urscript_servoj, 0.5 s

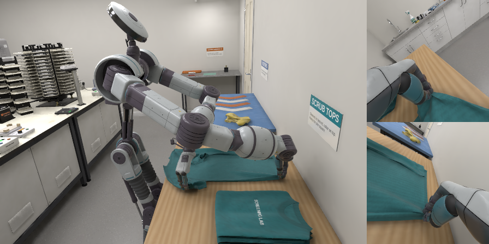R joints 74 34 -83 57 111 -49 -62, 812 -197 35, 1 2 -100, 37 93 2, 0, tips 21 46 154, 30 63 155, 6 59 153. L joints 74 5 -107 105 51 -43 15, 315 -321 45, 0 -1 -100, 10 99 -1, 0, tips 17 -49 153, 30 -58 153, 5 -63 154. Torso joints 558. Base. Camera 482 -1335 763, -13 93 -35, 99 12 -7
servoj([1.2891, 0.6008, -1.4510, 0.9997, 1.9396, -0.8496, -1.0889]) # right
rq_move(255) # right
set_thumb([0.021, 0.046, 0.154]) # right
set_index([0.030, 0.063, 0.155]) # right
set_middle([0.006, 0.059, 0.153]) # right
servoj([1.2950, 0.0834, -1.8591, 1.8351, 0.8961, -0.7561, 0.2687]) # left
rq_move(255) # left
set_thumb([0.017, -0.049, 0.153]) # left
set_index([0.030, -0.058, 0.153]) # left
set_middle([0.005, -0.063, 0.154]) # left
set_torso([0.558])
set_base([0.000, 0.000, 0.0000])

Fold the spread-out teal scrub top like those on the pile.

servoj([1.3340, 0.6085, -1.5099, 1.0425, 1.9053, -0.8332, -1.0094]) # right
set_thumb([0.026, 0.083, 0.136]) # right
set_index([0.028, 0.036, 0.142]) # right
set_middle([0.007, 0.050, 0.147]) # right
servoj([1.3100, 0.1357, -1.8209, 1.9171, 0.8768, -0.7679, 0.3025]) # left
set_thumb([0.026, -0.083, 0.137]) # left
set_index([0.028, -0.037, 0.143]) # left
set_middle([0.007, -0.053, 0.148]) # left
